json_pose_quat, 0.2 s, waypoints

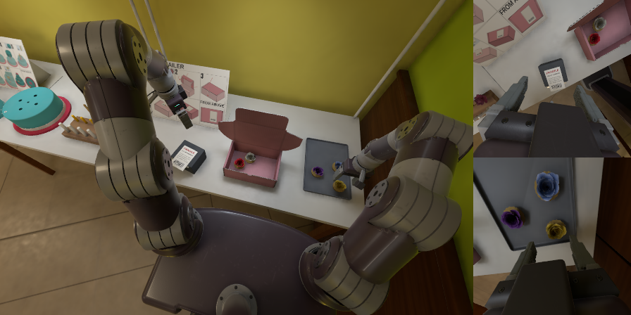R 448 -334 97, 0 1 -100, 3 -100 -1, 68. L 442 340 305, 14 -5 -99, -67 -74 -5, 94. Base. Camera 8 16 857, 49 13 -86, 26 -97 0
{"right": {"position": [0.448, -0.334, 0.097], "rotation": [0.006, -1.000, -0.013, 0.002], "gripper": 0.068}, "left": {"position": [0.442, 0.340, 0.305], "rotation": [0.001, 0.930, -0.361, 0.073], "gripper": 0.094}, "base": [0.000, 0.000, 0.000]}

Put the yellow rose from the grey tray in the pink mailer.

{"right": {"position": [0.449, -0.339, 0.097], "rotation": [-0.001, -1.000, -0.002, 0.003]}}
